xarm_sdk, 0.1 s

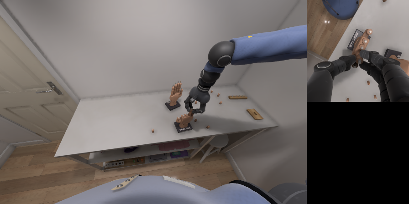R 547 -238 1082, 1 2 -100, 76 64 2, 7, tips 0 -15 177, 15 13 178, -15 14 178. Base. Camera 135 -4 1608, 67 3 -75, 4 -100 0
arm.set_servo_cartesian([547.3, -237.6, 1082.2, 178.7, -0.5, 130.2])
arm.set_gripper_position(37)
arm.move_thumb(0.0, -15.4, 176.9)
arm.move_index(15.2, 13.2, 178.4)
arm.move_middle(-15.2, 14.4, 178.5)
base.move(0.0, 0.0, 0.0)

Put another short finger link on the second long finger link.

arm.set_servo_cartesian([547.4, -237.8, 1080.8, 178.7, -0.5, 130.2])
arm.set_gripper_position(42)
arm.move_thumb(0.0, -16.5, 176.8)
arm.move_index(15.2, 14.3, 178.3)
arm.move_middle(-15.2, 15.3, 178.4)
